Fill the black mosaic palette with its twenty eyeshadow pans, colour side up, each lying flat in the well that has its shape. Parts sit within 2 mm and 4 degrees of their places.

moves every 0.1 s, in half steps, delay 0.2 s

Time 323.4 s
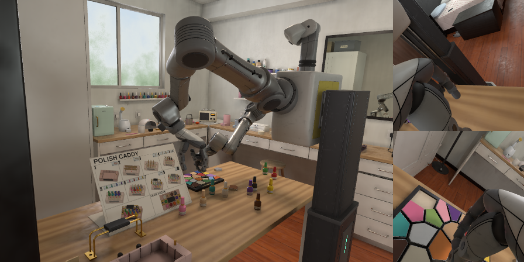C511 R510630610498600502433497574000t518543622i520556623m507547574r489545565e591543643 L501581483503600500400503508033t513483634i517415636m507453580r489457571e500480425

R566496475500488500500t497480501i497522501m500501504r500499505e525500521
R579496469500480500500t496477500i497522500m500501504r500499505e532498526
R586498466500472500500i497517499m500500505r500499504e540496531
R592498464500466500500i499508499e541494530
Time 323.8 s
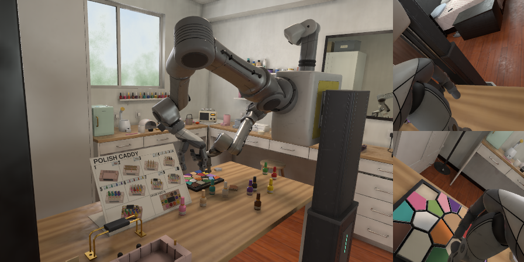C511 R518630607498600502430497571007t517534623i519566625m507547576r489544568e594543646 L501581483503600500400503508033t513483634i517415636m507453580r489457571e500479425

R594500464501462497500t500498500e541492530
R594502464501462497500e540494528
R592506464499466498500e539502522
R582510467499472498500e534506516
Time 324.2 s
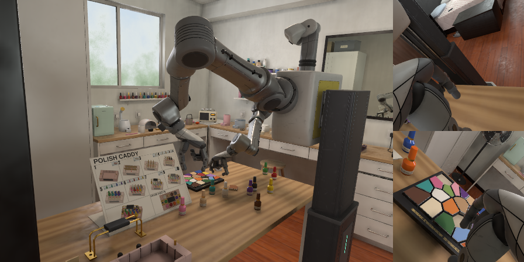C511 R537629599497600502415496552031t514518622i516583623m507547580r489543571e603542652 L501581483503600500400503508033t513483634i517415636m507453580r489457571e500479425

R564518474499480498500e527514508
R545524482499486498500e520516503
R525516491e510510501
Re503502501
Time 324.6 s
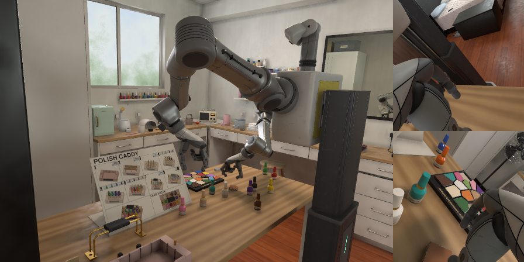C511 R554632591497600502406497533031t514518622i516583623m507547581r489543571e611544655 L501581483503600500400503508033t513483634i517415636m507453580r489457571e500479425

hold
hold
R501510502498500501500
R501520502
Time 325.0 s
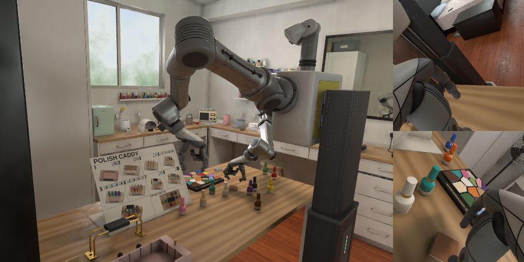C511 R556634590498600501405497531031t514518622i516583623m507547581r489543571e612545655 L501581483503600500400503508033t513483634i517415636m507453580r489457571e500479425

R500528500e499514494
R500532500e496514493
R500530500
R502522499498498501500
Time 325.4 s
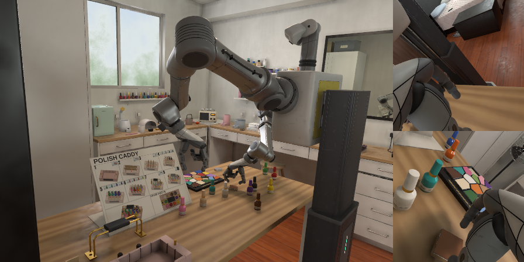C511 R556639590497600501405497531031t514518622i516583623m507547581r489543571e613548654 L501581483502600500400503508033t513483634i517415636m507453580r489457571e500479425

R503514501
R503508501500500500500
hold
hold
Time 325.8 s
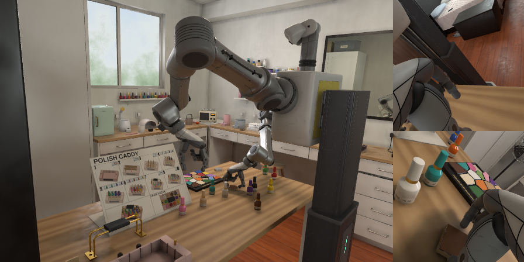C511 R556644590497600500405497530031t514518622i516583623m507547581r489543571e614551653 L501581483503600500400503508033t513483634i517415636m507453580r489457571e500480425

Rt500502500i500498500
Rt501505500i501495500
hold
Ri500495500
Rt500503500i500495500
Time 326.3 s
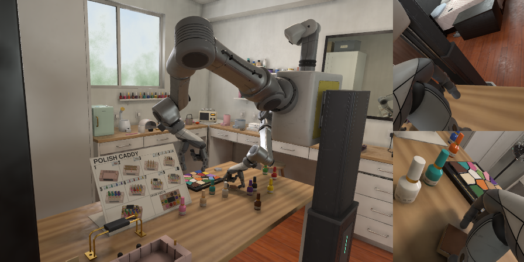C511 R556644590497600500405497530028t515520622i517581623m507547581r489543571e613551653 L501581483503600500400503508033t513483634i517415636m507453580r489457571e500480425

Rt500501500i500498500m500500499
Rt500504499i501496498m500500497r500501498
Rt500506499i501494498r500500497
Rt500506499m500500497r500500497
Rt500506499m500500497r500500497
Rt500507499i501493499m500500497
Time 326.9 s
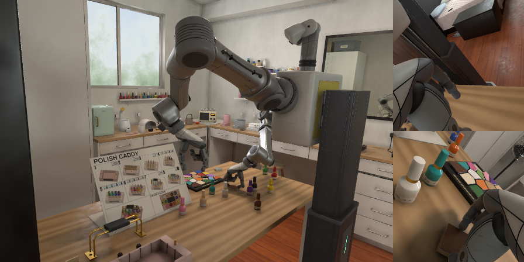C511 R556644590497600500405497530024t515522622i517578623m507547578r489543569e613551653 L501581483503600500400503508033t513483634i517415636m507453580r489457571e500480425

Rt500508499i501492498m500500497r500501498
R503496501t500509498i501491497m500500497r500501498
R503490501t500510498i501490497r500501498
R500474500t501511498i502489497m500500498r500501498
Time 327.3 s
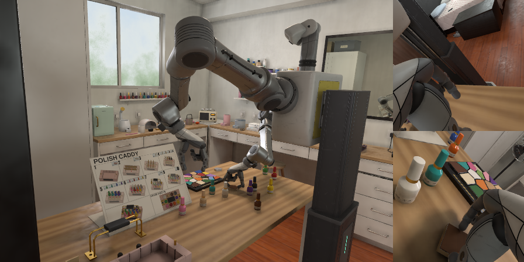C511 R556644590497600500405497530024t515523622i517577624m507547574r489544566e613551653 L501581483503600500400503508033t513483634i517415636m507453580r489457571e500480425

R494460501500502500500t501512497r500501498e489474508
R473448505500506500500t501512497i502488496m500501498r500501498e476462506
R449444512500512500500t501513497i502486496m500501498r500501498e466460500
R425454518500514500500t501514497i502485495e458462493
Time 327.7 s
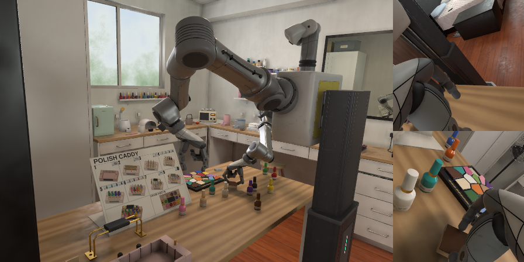C511 R554638591497600500405498531023t515523622i518578624m507547571r489546564e613548654 L501581483503600500400503508033t513483634i517415636m507453580r489457571e500480425

R411470521500516500500t501515497m500500498r500500498e450472484
R403484523501520502500t501515496e448482476
R402492524501522502500t501515496r500500499e446492468
R402496524501522502500t501515496e450498466
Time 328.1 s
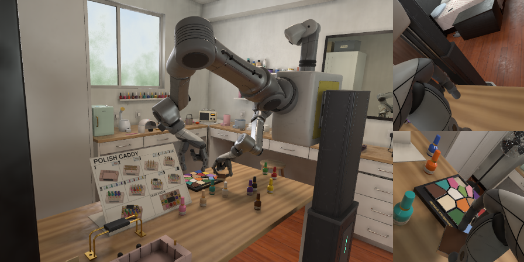C511 R537630595498600500409498542024t515523623i518577624m507548569r489546561e604540653 L501581483503600500400503508033t513483634i517415636m507453580r489457571e500480425

R402498524501524502500t501515496e449502462
R402496524501524502500t501515496e449504457
R402496524501522502500t501515496e449506453
R402498524501522502500t501515496e449508448
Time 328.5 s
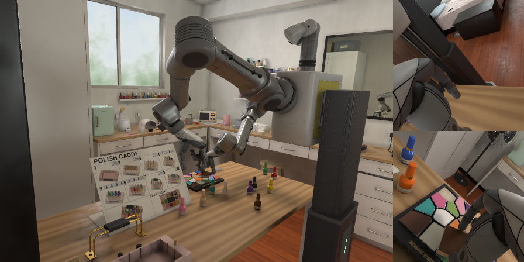C511 R515629601498600500418498557024t515523623i518577624m507548568r489546561e593539646 L501581483502600500400502508033t513483634i517415636m507453580r489457571e500479425

R402502526501520502500t501515496m500501499e448510442
R408508523502516504500t501515496e452516437
R417514520502514504500t502515496e456522433
R441524516502510504500t502515496
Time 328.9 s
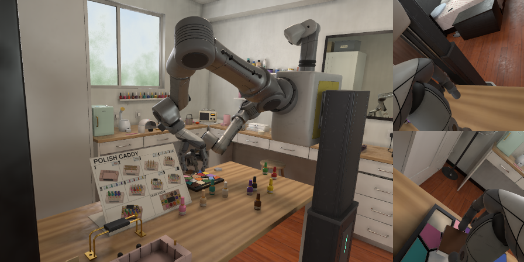C511 R496630606499600500427499568024t515523623i518577624m507549568r489546561e581540636 L501581483502600500400502508033t513483634i517415636m507453580r489457571e500480425

R465528510502506504500t502515496
R485518506t502515496
Rt502515496
Rt502515496
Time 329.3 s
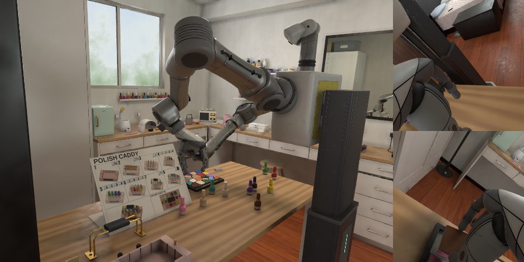C511 R481635610498600501433498574024t515523623i518577624m507549567r489546561e574545624 L501581483503600500400503508033t513483634i517415636m507453580r489457571e500479425

hold
hold
hold
R503500501497502506500
R504500503491502512500
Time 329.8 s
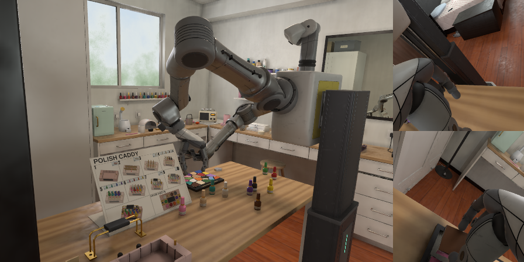C511 R481636610497600501433497574024t515523623i518577624m507549567r489546561e574546623 L501581483503600500400503508033t513483634i517415636m507453580r489457571e500479425

R506500503489500513500
R506498503489500513500
R505500502487500514500
R504500503489500513500e517510514
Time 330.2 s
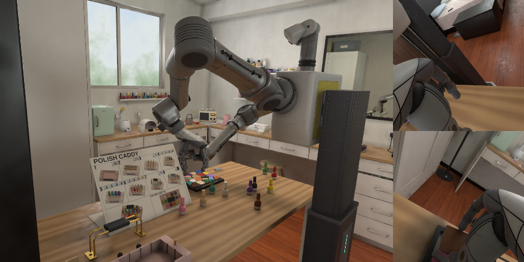C511 R481636611491600497433496575024t515523623i518577624m507549567r489546561e577548626 L501581483503600500400503508033t513483634i517415636m507453580r489457571e500479425

R503498501493500508500
hold
hold
hold
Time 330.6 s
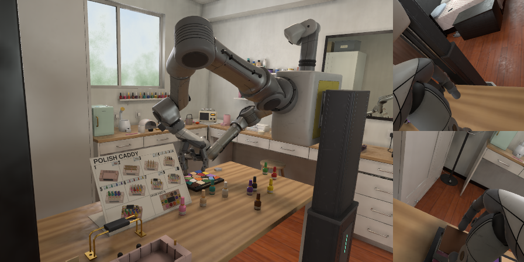C511 R481636611483598490434496575024t515523623i518577624m507549567r489546561e581550629 L501581483503600500400503508033t513483634i517415636m507453580r489457571e500479425

R503502501501500502500
R504506500
R504510500
R503512501
R502512499
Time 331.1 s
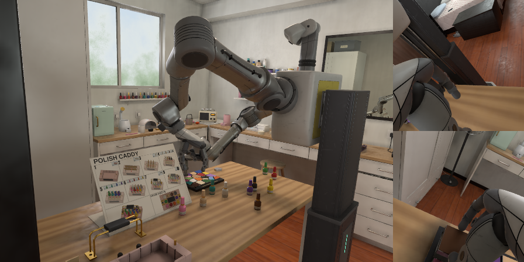C511 R481637610482598490434496575024t515523623i518577624m507549567r489546561e581551629 L501581483503600500400503508033t513483634i517415636m507453580r489457571e500479425

R502510499
R503506501
R504504500t502512497i501489496
Rt500504499i500496499
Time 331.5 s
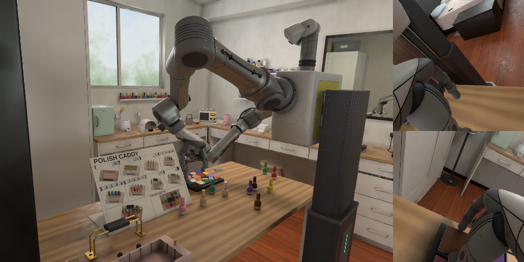C511 R481640611482598490434495575024t515523623i518577624m507549567r489546561e581553627 L501581483503600500400503508033t513483634i517415636m507453580r489457571e500479425

Rt500499500i500501500
hold
Rt500498500i500501500
Ri500502500
Rt499495501i500504500
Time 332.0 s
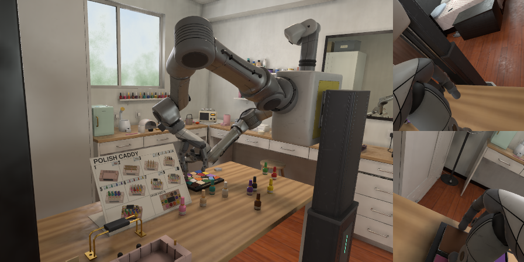C511 R481641611482598490434495575025t515523622i518578624m507549567r489546561e582553627 L501581483503600500400503508033t513483634i517415636m507453580r489457571e500479425

Rt499494502
Rt499493502
Rt499493502
R504502498t499493502
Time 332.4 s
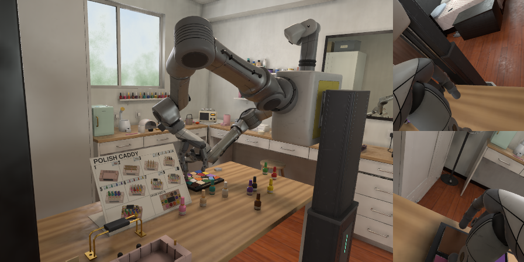C511 R481640611482598490434496575029t515521622i518582624m507549567r489546561e582553627 L501581483503600500400503508033t513483634i517415636m507453580r489457571e500479425

hold
Rt499493501
Rt499492501
hold
R505500497
R507480501502502499500t499492501
R513458507t500498500i499499500m500498513r500497511e498472522
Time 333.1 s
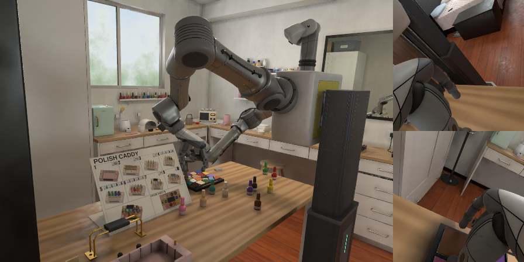C511 R480640611482598490434496575031t514518623i518582624m507549567r489546561e581553627 L501581483503600500400503508033t513483634i517415636m507453580r489457571e500479425

R531450527502506499500t501505500e511464542
R551456547504512498500t501511499i500495499m500499508r500499507e526466552
R566470562503516496500t501505499i500499500m500500503r500500502e537472555
R574482569503516494500t500503500i500496499m500500501e542478552
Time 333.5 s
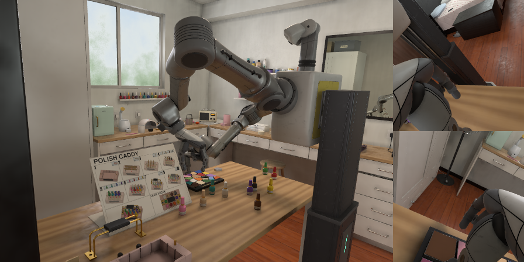C511 R485632615482598492437495577031t514517624i517581624m507547579r489543571e583548633 L501581483503600500400503508033t513483634i517415636m507453580r489457571e500479425

R578492571502520492500t500506499i501493498m500500498r500500498e544484547
R577496570504522491500t500499499i500501500m499500500r500500501e544490540
R576498572504522491500t500499499m500500501r500500501e542490536
R576498572504524491500e542486534
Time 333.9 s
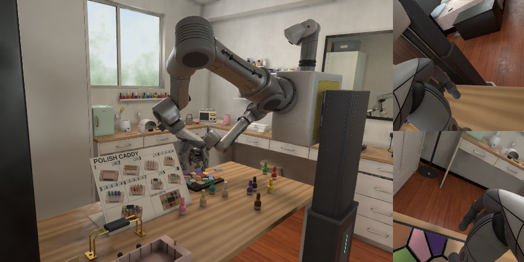C511 R501629629485599496448496585021t515524623i518574622m507547579r489543570e593543645 L501581483503600500400503508033t513483634i517415636m507453580r489457571e500479425

R579500573503524489500e542488532
R579500573503524489500i500501500e544488531
R579500573502522492500e543486529
R578502571502520492500e545486528
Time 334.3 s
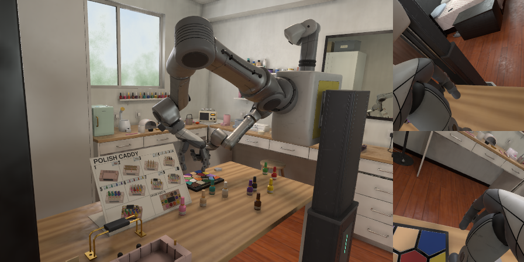C511 R518629644492600501463496593026t515521622i517580624m507547580r489543572e604541653 L501581483503600500400503508033t513483634i517415636m507453580r489457571e500479425

R572504570502518492500e545492523
R566510562501514493500e540494519
R553520546502510495500
R536524533501506497500
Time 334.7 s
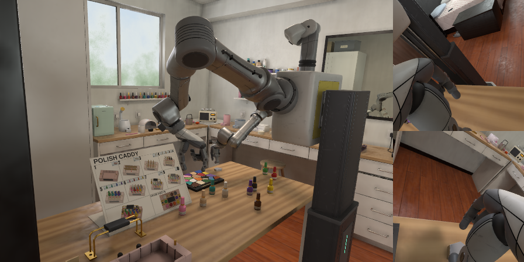C511 R535630659497600503476497597026t515521622i517580624m507547580r489543572e615538659 L501581483503600500400503508033t513483634i517415636m507453580r489457571e500480425

R519516517501504497500
R507504505
hold
hold
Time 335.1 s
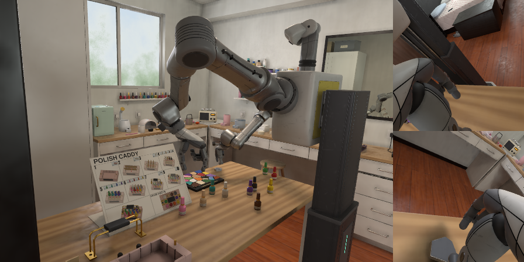C511 R541634665500600503480497598026t515521622i517580624m507547580r489543572e620539660 L501581483503600500400503508033t513483634i517415636m507453580r489457571e500479425

R504510500499498503500
R503522501
R501530502500498500500
R500530500500496500500
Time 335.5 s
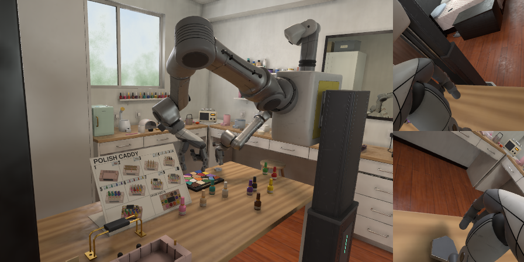C511 R541636665499600503480497598026t515521622i517580624m507547580r489543572e620540660 L501581483503600500400503508033t513483634i517415636m507453580r489457571e500479425

R502528499
R504522498e493512492
R503514501
R502506499
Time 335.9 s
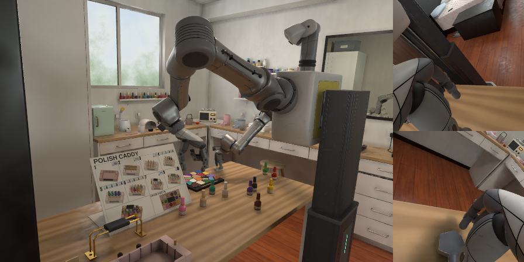C511 R541642665500600502478497598026t515521622i517580624m507547580r489543572e620544658 L501581483503600500400503508033t513483634i517415636m507453580r489457571e500479425

hold
hold
Rt500502500i500498500
Rt501505500i500495500
hold
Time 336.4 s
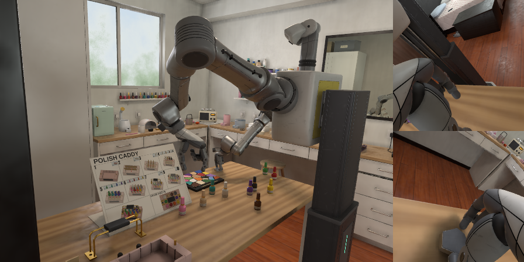C511 R541644665499600503478497597026t515521622i517580624m507547580r489543572e619545658 L501581483503600500400503508033t513483634i517415636m507453580r489457571e500479425

Rt501505500i501495500
Rt501504500i501495500
Rt500502499i500497499m500500499r500500499
R503500501t500504499i500496498m500500497r500500498
Rt501506499i501494498r500500497
Ri501495499m500500497r500500497
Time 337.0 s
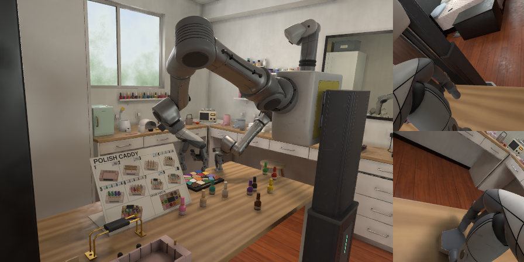C511 R541644665499600503478497597018t516526622i517574624m507547580r489543571e619545658 L501581483503600500400503508033t513483634i517415636m507453580r489457571e500479425

Rm500500497r500501498
Ri501494498r500501498
Rm500500498r500501498
R503496501
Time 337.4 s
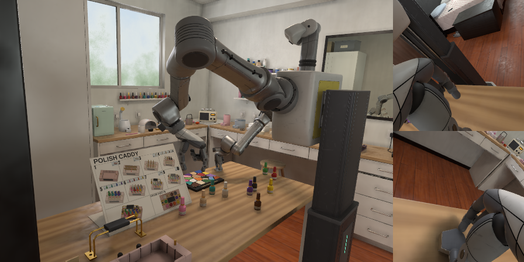C511 R541644665499600503478497597018t516527622i518575623m507547576r489544568e619545658 L501581483503600500400503508033t513483634i517415636m507453580r489457571e500479425

R502490499t501507499i501493498m500500498r500500498
R502478499501498502500t501508498i501492498
R502464495501494502500t501509498i501491498m500500498
R495452482500486500500t501510498i502490497r500501499e500466513
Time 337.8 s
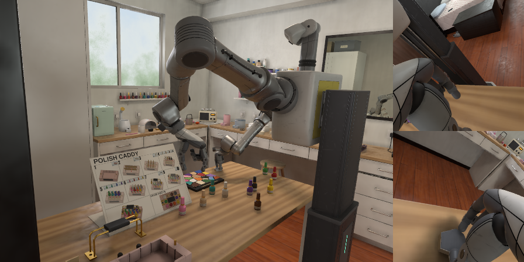C511 R541643665499600503478497597018t516527622i518574623m507547574r489545565e619545658 L501581483503600500400503508033t513483634i517415636m507453580r489457571e500479425

R487448464500476500500t501511497i502489496m500501498r500501498e495462512
R479456445500466500500t501512497i502488496e490468508
R473468433497458499500t501513496i501487495m500501498e485478501
R469480426497452499500t501514496i501486495r500501499e480486497
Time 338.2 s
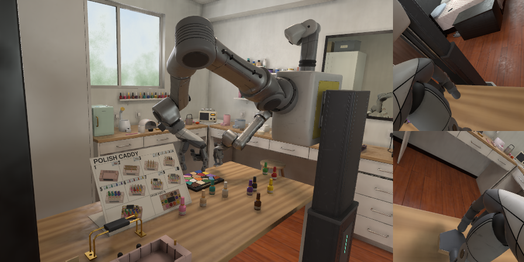C511 R538633659498600503465496593018t516527623i518574624m507548571r489545563e620538661 L501581483503600500400503508033t513483634i517415636m507453580r489457571e500479425

R467488422498450501500t501515496i502485494m500500498r500501498e477488495
R469496421498448501500t502515496
R469498423498448501500t502515496m500500498
R469502421498448501500t502515495r500500499
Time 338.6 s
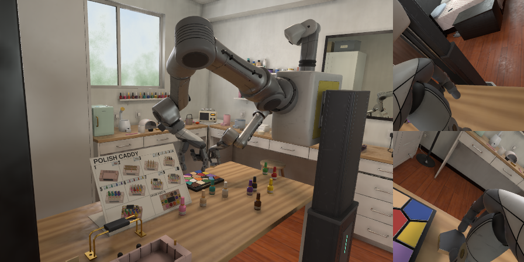C511 R530629643498600502434497575018t516527623i517574624m507548569r489546562e617534661 L501581483503600500400503508033t513483634i517415636m507453580r489457571e500479425

R467504422498450501500t502515495e465498485
R470510428498458501500t502515495e460502481
R473516433498466501500t502515496e462512477
R479522450498474501500t502515496i503484494
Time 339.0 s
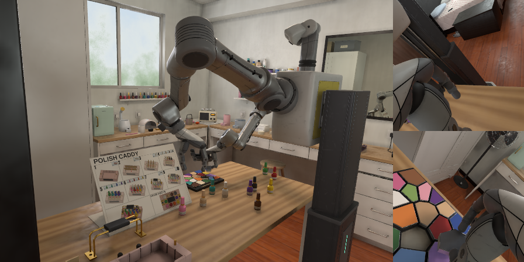C511 R522630627497600501411497545018t516527623i517574624m507548568r489546560e611534658 L501581483502600500400502508033t513483634i517415636m507453580r489457571e500480425

R488526470498482501500t502515496
R497518486t501515495
R502506495t501515495
Rt501515495
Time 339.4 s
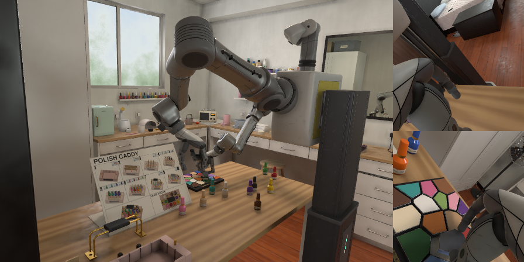C511 R518635617498600500404498529018t516527623i518574624m507548568r489546560e605537654 L501581483503600500400503508033t513483634i517415636m507453580r489457571e500479425

Rt501515496
Rt501515496
R503500501495500503500t502515496
R502500504489498504500t502515495i502485494
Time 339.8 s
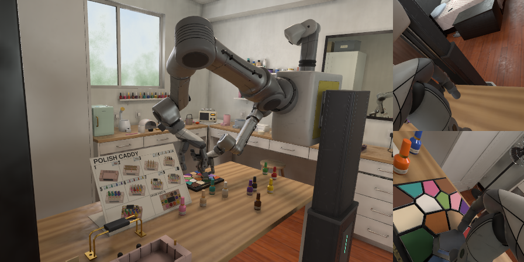C511 R518636617497600500404498529018t516527623i518574624m507548568r489546560e605538654 L501581483503600500400503508033t513483634i517415636m507453580r489457571e500479425

R503500505485498506500t502515495
R505498504485498506500
R505500504485498506500
R502498504485498506500
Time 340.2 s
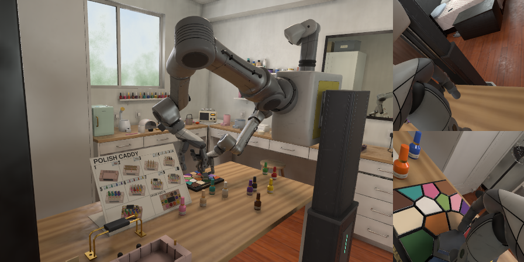C511 R518636617494599491404497529018t516527623i518574624m507548568r489546560e608540655 L501581483503600500400503508033t513483634i517415636m507453580r489457571e500479425

hold
R503498501496500502500
hold
hold
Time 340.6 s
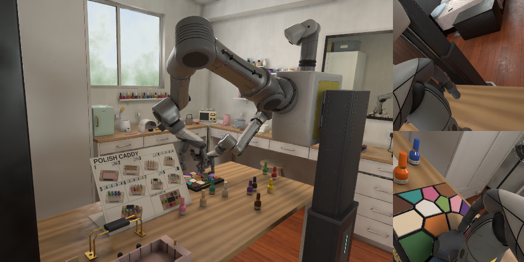C511 R518636617491598484404496528018t516527623i518574624m507548568r489546560e613543656 L501581483503600500400503508033t513483634i517415636m507453580r489457571e500479425

R503502501497500499500
R503506501
R503510501497500499500
R503512501
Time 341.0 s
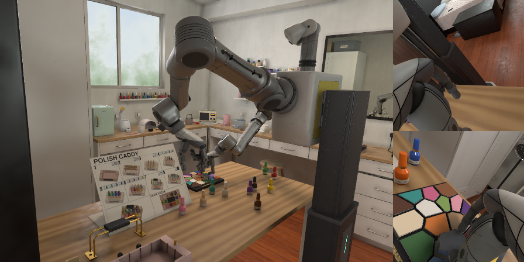C511 R518637617492598482404497528018t516527623i518574624m507548568r489546560e613543656 L501581483503600500400503508033t513483634i517415636m507453580r489457571e500479425

R503512501
R502510499
R502508499e495506496
R503506501t502512497i502488496e494502497
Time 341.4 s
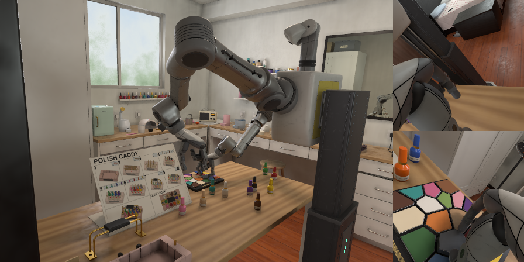C511 R518639617492598481404497528018t516527623i518574624m507548568r489546560e614545655 L501581483503600500400503508033t513483634i517415636m507453580r489457571e500479425

Rt500504499i500496499
Rt500499500i500501500
hold
Rt500498500i500501500
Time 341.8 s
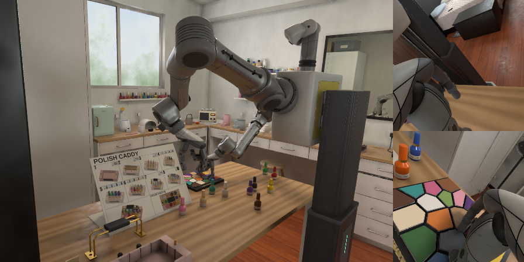C511 R518641617492598481404497528018t516527623i517574624m507548568r489546560e613546655 L501581483502600500400503508033t513483634i517415636m507453580r489457571e500479425

Ri500502500
Rt499495501i499504500
Rt499493500i499505499m500499504r500499503
Rt499493500m500498507r500498506
Rt499494500m500498508r500497507
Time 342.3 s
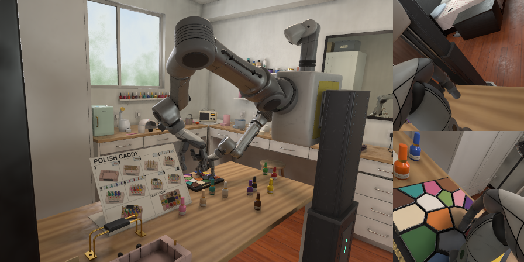C511 R518641618492598481404497528021t516525622i517577624m507548568r489546560e613546655 L501581483503600500400503508033t513483634i517415636m507453580r489457571e500480425

Ri500499500m500500507r500499506
Ri500499500m500501505r500499505
Rr500500503
Rr500500502
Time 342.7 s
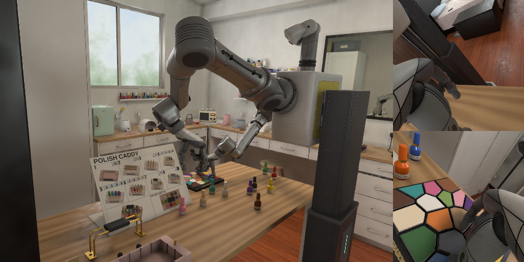C511 R517641618492598481404498528026t515521622i517580623m507546578r489544569e613546655 L501581483503600500400503508033t513483634i517415636m507453580r489457571e500480425

Rt500499501m500500501
R502496499
R504478500
R506458503t500497501i500503500
R516436512t499496503i499506503
